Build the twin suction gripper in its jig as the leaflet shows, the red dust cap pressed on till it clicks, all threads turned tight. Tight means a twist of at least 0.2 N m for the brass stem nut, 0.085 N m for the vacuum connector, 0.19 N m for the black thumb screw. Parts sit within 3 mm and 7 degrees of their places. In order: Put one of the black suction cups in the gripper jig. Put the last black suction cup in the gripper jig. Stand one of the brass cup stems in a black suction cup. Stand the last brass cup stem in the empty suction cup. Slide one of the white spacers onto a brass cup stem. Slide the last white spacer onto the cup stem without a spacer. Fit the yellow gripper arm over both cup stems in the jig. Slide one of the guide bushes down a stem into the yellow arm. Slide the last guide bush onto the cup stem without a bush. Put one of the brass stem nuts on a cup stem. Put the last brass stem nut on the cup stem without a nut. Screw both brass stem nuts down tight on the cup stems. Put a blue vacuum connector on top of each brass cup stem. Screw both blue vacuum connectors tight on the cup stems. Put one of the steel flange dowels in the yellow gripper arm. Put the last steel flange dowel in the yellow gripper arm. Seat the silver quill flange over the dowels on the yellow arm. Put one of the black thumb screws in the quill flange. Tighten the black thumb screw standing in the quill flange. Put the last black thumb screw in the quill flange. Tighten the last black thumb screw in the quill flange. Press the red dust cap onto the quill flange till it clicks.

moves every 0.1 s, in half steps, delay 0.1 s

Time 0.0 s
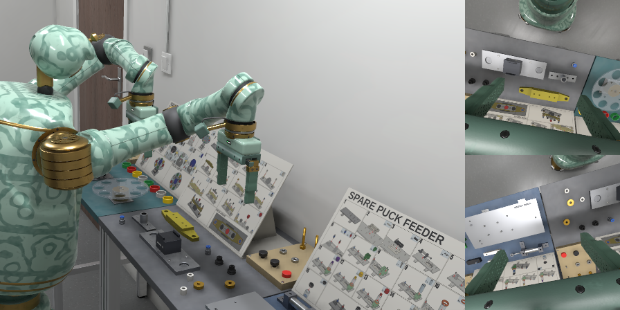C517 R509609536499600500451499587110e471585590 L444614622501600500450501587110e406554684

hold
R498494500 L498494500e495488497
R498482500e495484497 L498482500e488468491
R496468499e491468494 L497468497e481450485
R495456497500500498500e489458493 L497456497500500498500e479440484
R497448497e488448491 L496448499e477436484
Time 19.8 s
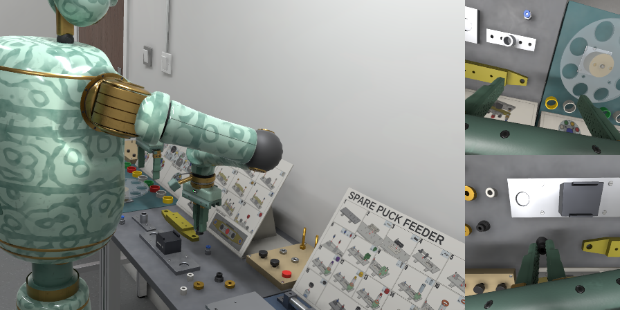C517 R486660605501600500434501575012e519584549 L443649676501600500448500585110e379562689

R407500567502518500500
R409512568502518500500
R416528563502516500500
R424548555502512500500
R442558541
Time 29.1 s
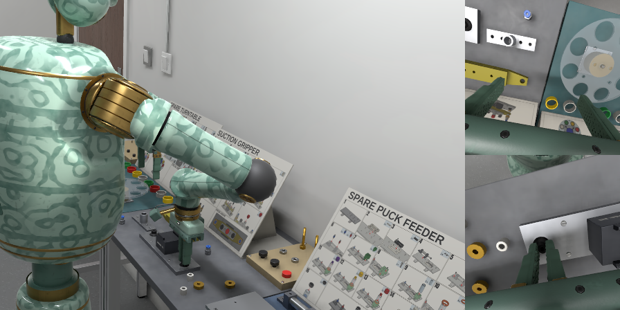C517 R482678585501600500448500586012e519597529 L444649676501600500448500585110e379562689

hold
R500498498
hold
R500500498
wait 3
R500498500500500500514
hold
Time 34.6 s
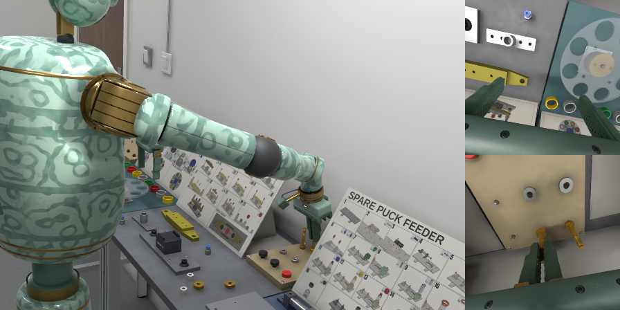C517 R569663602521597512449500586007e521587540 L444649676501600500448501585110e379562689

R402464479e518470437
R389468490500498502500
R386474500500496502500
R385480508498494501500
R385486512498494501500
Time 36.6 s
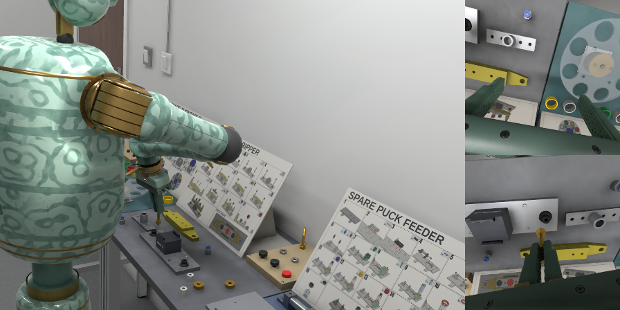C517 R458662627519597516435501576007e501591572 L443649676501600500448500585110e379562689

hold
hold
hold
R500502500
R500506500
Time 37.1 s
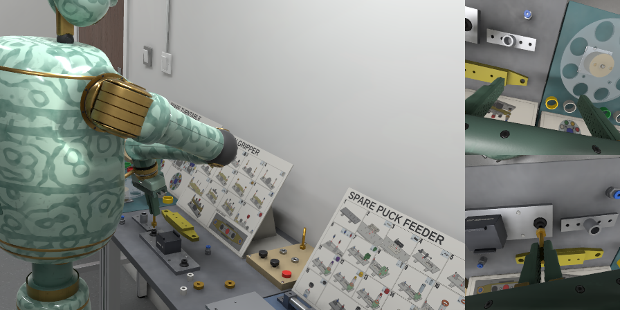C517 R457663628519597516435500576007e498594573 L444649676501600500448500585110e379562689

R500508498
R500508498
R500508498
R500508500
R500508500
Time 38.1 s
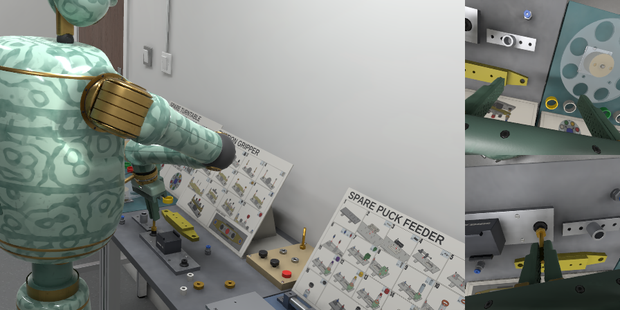C517 R456667628519597516435500576007e497596573 L444649676501600500448500585110e379562689

hold
hold
R500500498500500500513
hold
hold
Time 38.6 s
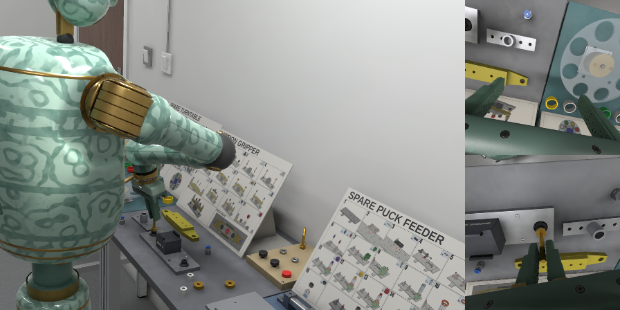C517 R457667628519597516435500576020e498596572 L444649676501600500448500585110e379562689

hold
R498494500
R497486497
R499470498
R503448497
R512424493500500500506
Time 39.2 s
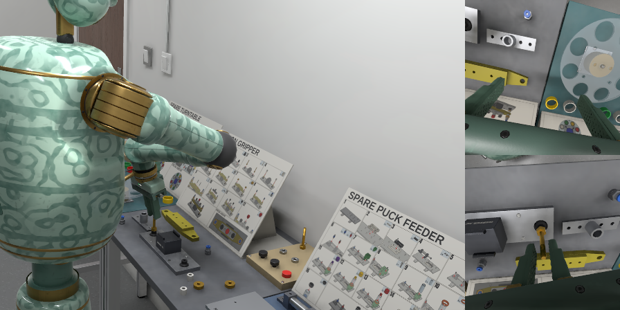C517 R456663628519597516435500576020e499592573 L444649676501600500448501585110e379562689

R524406486498498500500
R543402478500494498500
R562410468503490495500
R580428463504486493500
R593448458504482493500
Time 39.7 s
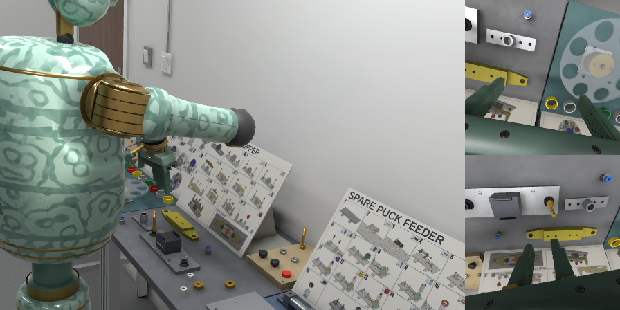C517 R465641623519596519431499573026e510578568 L444649676502600500448501585110e379562689

R602466458506480493500
R607484459508480494500
R611498460508478494500
R610510464508478492500
R611518470510478492500
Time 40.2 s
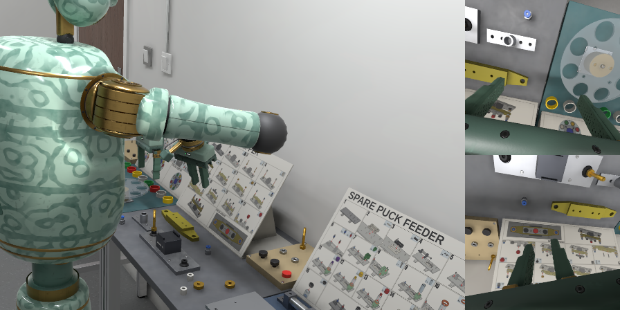C517 R492633612521593529419500558026e525575540 L444649676502600500448501585110e379562689

R610524474510478492500
R611532479510478494500
R607536484510478494500
R607540492512478495500
R606546498511480497500
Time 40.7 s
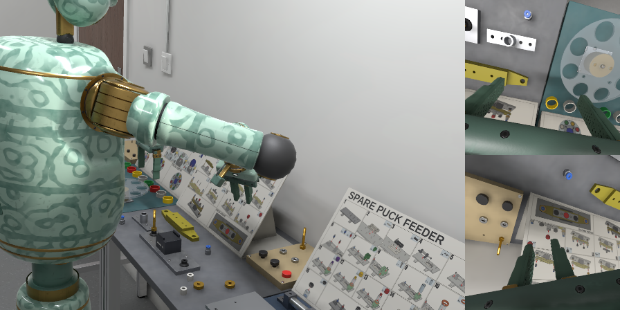C517 R525641605518589542408501539026e525580511 L444649676502600500448501585110e379562689

R604548506509482496500
R602550512509484496500
R598552521507488498500
R594554528504494499500
R581548531
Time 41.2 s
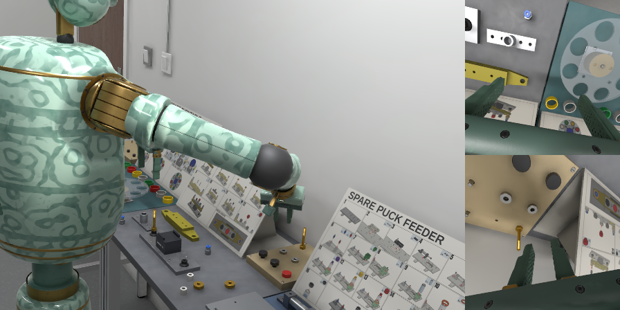C517 R550653607514585550403501525026e524584513 L444649676501600500448500585110e379562689

R562540530
R537526524
R514510512
hold
hold
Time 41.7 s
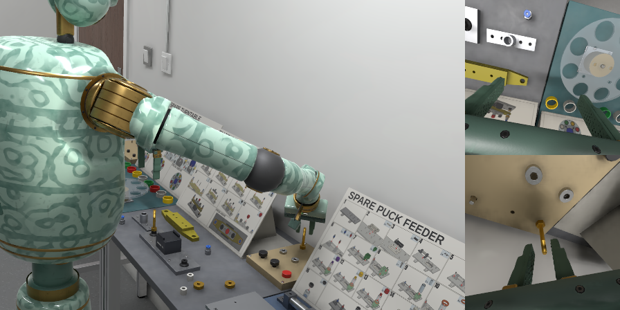C517 R565662612513585551403500524026e522590527 L444649676501600500448500585110e379562689

hold
R500500502
R499500504
hold
hold
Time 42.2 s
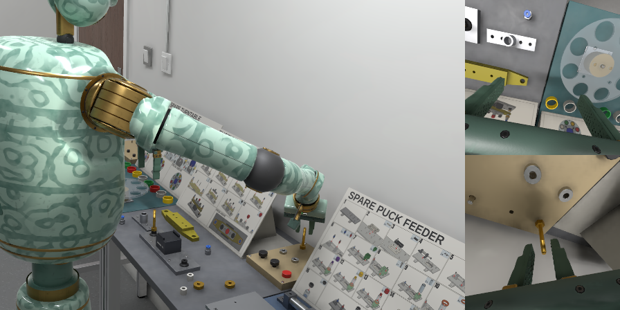C517 R564663613513585551403500524026e522590527 L444649676501600500448500585110e379562689

R500498500
hold
R500500502
R500508506
R501518511
R503522513
R503520513
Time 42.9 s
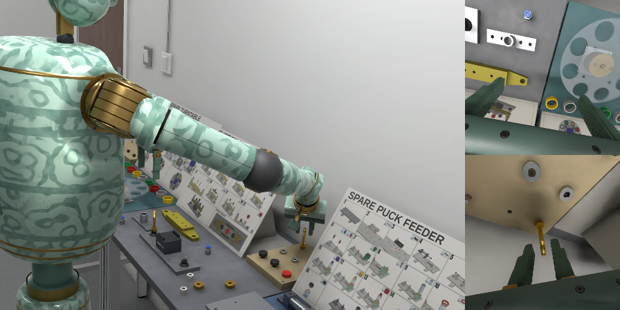C517 R565665614513585551403500524026e521592530 L444649676501600500448500585110e379562689

R502512509
R499506504
hold
R500500498502500500474
hold
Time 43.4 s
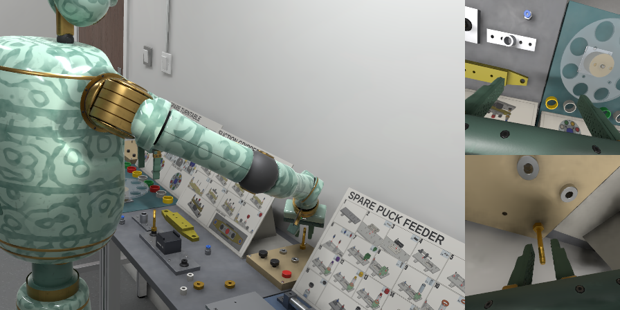C517 R565668616513585551403500524026e520594534 L444649676501600500448500585110e379562689

hold
hold
R498498500
R498492500
R498486500
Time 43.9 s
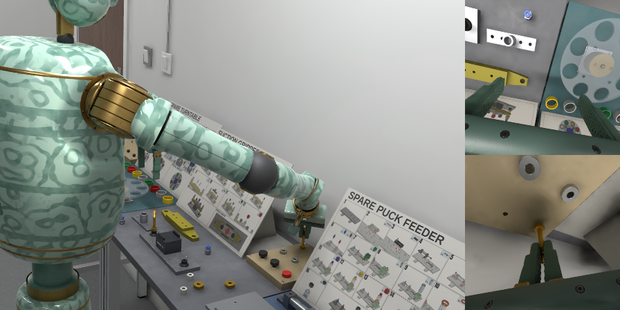C517 R565668616513585552403500524007e520594533 L444649676501600500448500585110e379562689

R498484500
R494482499
R477474486
R452466469
R425458456500500500500e519460418
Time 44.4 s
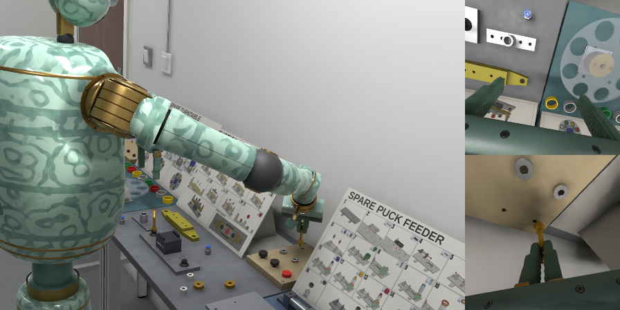C517 R562663614513585551403500525007e522591529 L444649676501600500448501585110e379562689

R406456449
R396460447500502502500
R392468448500504502500
R389478451500504502500
R384486454500504500500
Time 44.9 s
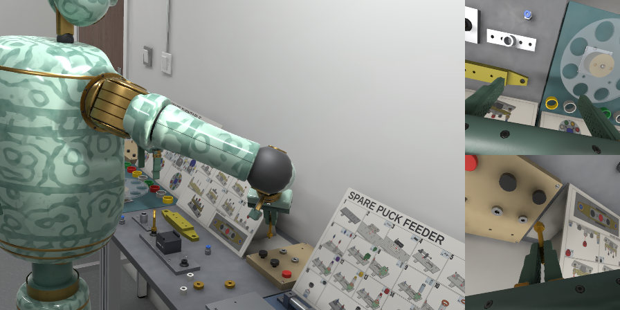C517 R536652601515584551404501527007e524583507 L444649676501600500448501585110e379562689

R383492456500504500500
R384500460500504502500
R383512464500504502500
R383522466500504500500e485538500
R386530469500504500500
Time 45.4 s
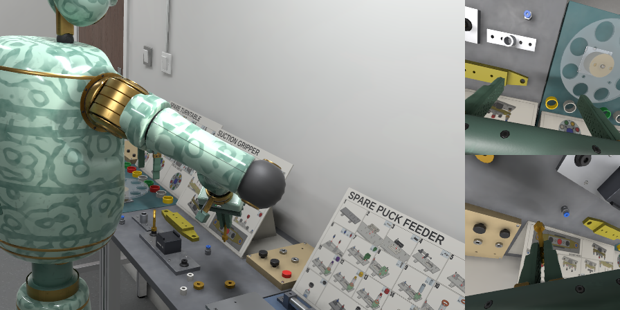C517 R502654590518584550405501532007e519590498 L444649676501600500448501585110e379562689

R393536475
R414538482
R437536486
R467522494
R490508498
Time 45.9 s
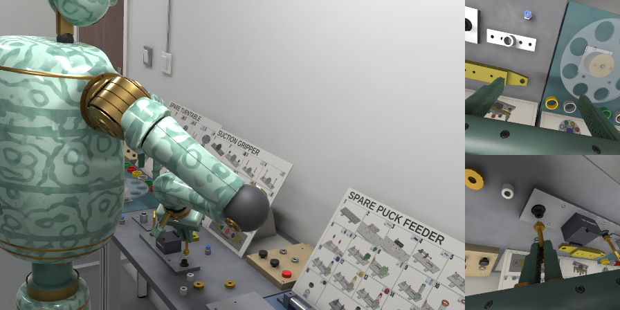C517 R483662585518585550405501533007e514601500 L444649676501600500448500585110e379562689

hold
hold
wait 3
R500500498
hold
hold
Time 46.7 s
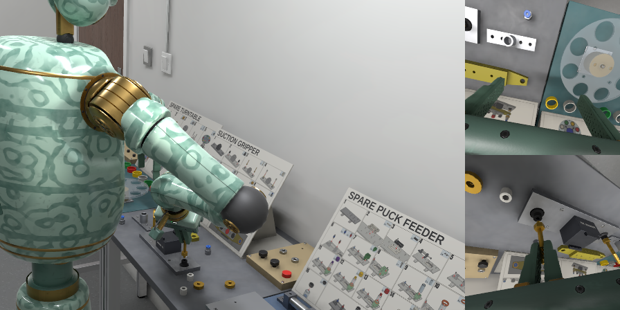C517 R483663585518585550405501532007e513602500 L444649676501600500448500585110e379562689

hold
R499502498
R499506498
R500508498
R500508500
R500508500
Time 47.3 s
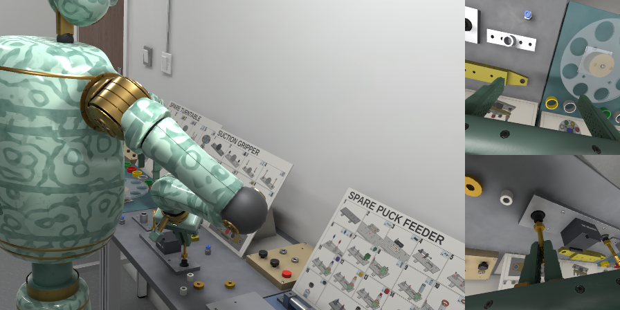C517 R483664585518585550405501532007e513603500 L444649676501600500448500585110e379562689

R498508500
R499508498
R500506500
R500504500
hold
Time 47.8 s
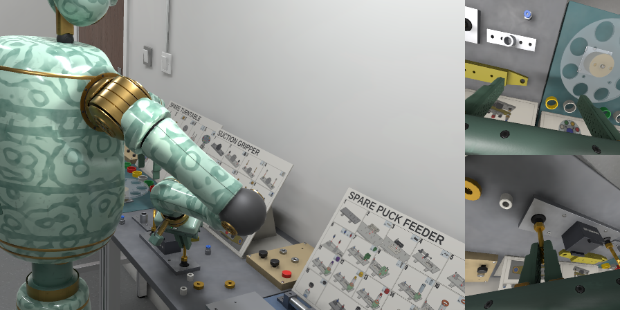C517 R483667585518584550405501532007e512604500 L444649676501600500448500585110e379562689

hold
hold
R499498498500500500513
hold
R500500500
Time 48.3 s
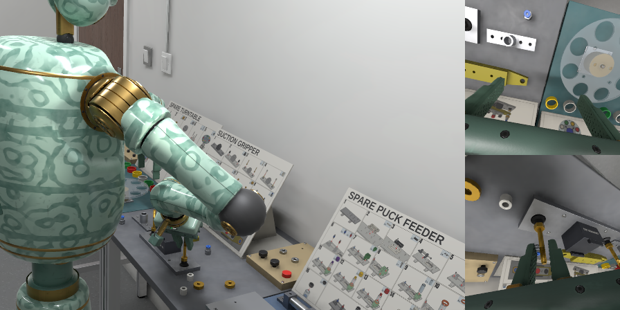C517 R483667585518584550405501532020e512604500 L444649676501600500448500585110e379562689

hold
R499494498
R498486493
R499480481498502500500e507486489
R503478466494504500500e509478482
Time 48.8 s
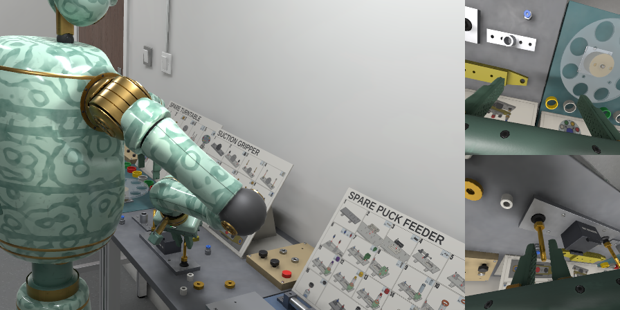C517 R482665584518584550405501532020e512603499 L444649676501600500448500585110e379562689

R505494441479508509515e510472478
R507522415456514518500
R507542401442518524500
R505552398437518527500
R505552417451516523500
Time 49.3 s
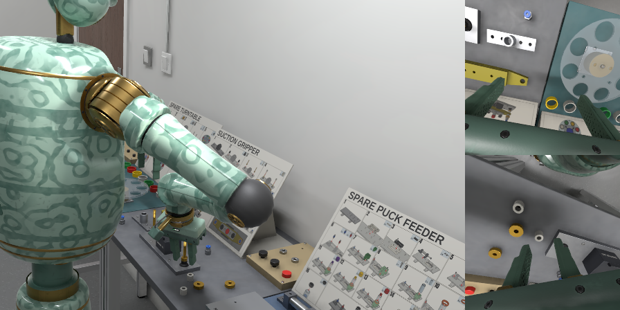C517 R484669564510598519410501543035e515597495 L444649676501600500448500585110e379562689

R503546439472510513500
R501534463488504505500
R500516484496500501500
hold
hold
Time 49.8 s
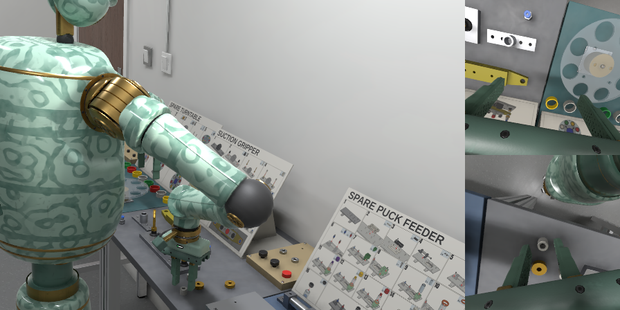C517 R484678553501600500412501548035e515596494 L444649676501600500448500585110e379562689

hold
R500498500
R500506500
R500520502
R500524502
R500514500
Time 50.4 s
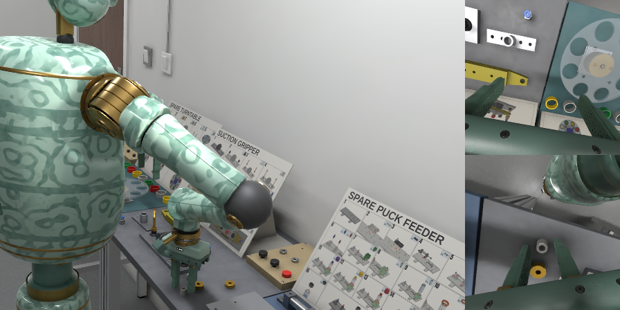C517 R484680553501600500412501548035e514597495 L444649676501600500448500585110e379562689

R500506500
hold
hold
R498498500500500500478
hold
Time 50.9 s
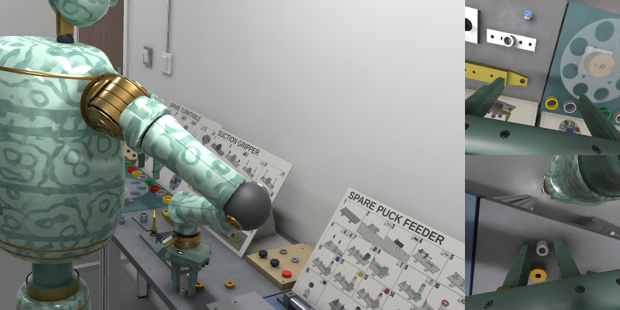C517 R484682553501600500412501548030e514598495 L444649676501600500448500585110e379562689

R500500498
R500500498500500500496
hold
R500494500
R499488504
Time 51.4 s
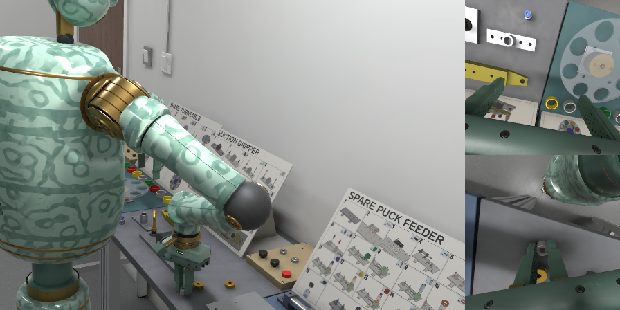C517 R484682553501600500412501548015e514598495 L444649676501600500448500585110e379562689

R493472519
R484458537500502500500
R474452561500506500500
R467452582500512500500e514516590
R463452596500520500500
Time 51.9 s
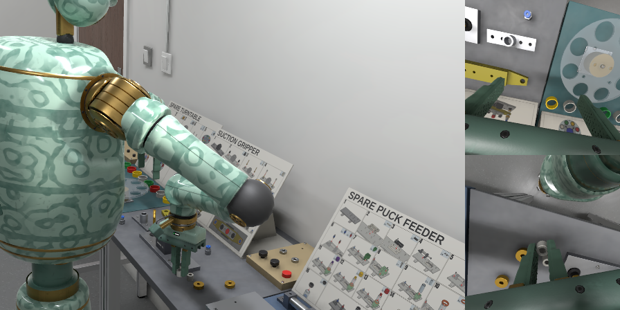C517 R480672563501600500414501551015e516599502 L444649676501600500448500585110e379562689

R463456598500524500500
R460460599500528500500
R460464599500530500500
R460466599502530500500
R460468601502528500500
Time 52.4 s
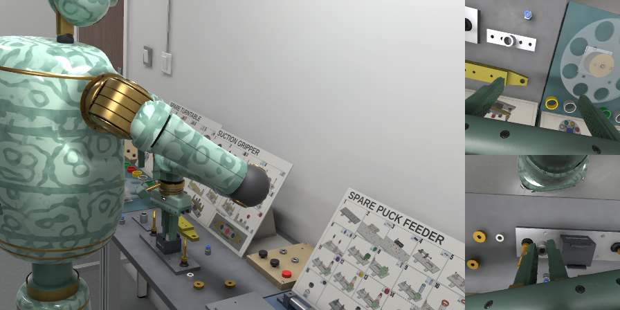C517 R470661590501600500429501571015e516602533 L444649676501600500448500585110e379562689

R462472602502528500500
R461474604502526500500
R460480599502520500500
R462488593502512500500
R471502575502506500500
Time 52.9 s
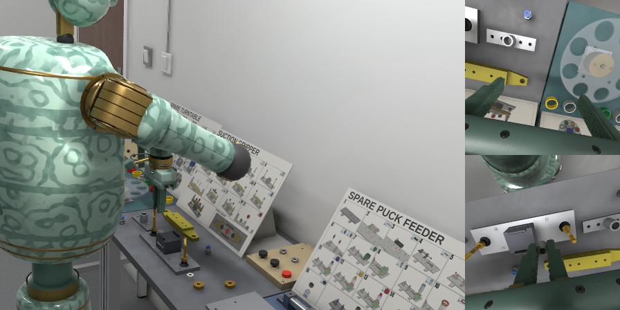C517 R459655620501600500447501585015e504597565 L444649676501600500448500585110e379562689

R480514553e459514533
R489512526
R498506508502500500500
hold
R500500498
